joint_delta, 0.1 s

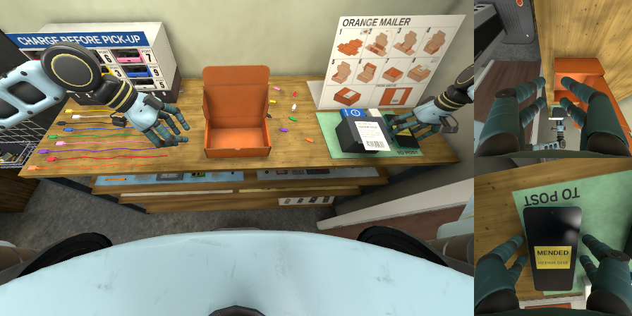R joints 83 64 -93 38 95 -82 -109, 472 -631 875, 0 0 -100, 13 99 0, 87, tips 19 -52 131, 19 51 132, -19 52 131, -19 -51 131. L joints 83 72 -76 126 110 -73 -126, 385 149 1001, 1 -50 -86, 100 2 0, 22, tips 19 19 131, 19 -19 131, -19 -19 131, -19 19 131. Torso joints 669. Base. Camera 119 -2 1351, 48 -1 -88, -2 -100 0

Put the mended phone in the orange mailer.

R500501500501500501500492t500507500i500495500m500494500r500505500 L500500500500500500500501t500500500i500500500m500500500r500500500 B500500500
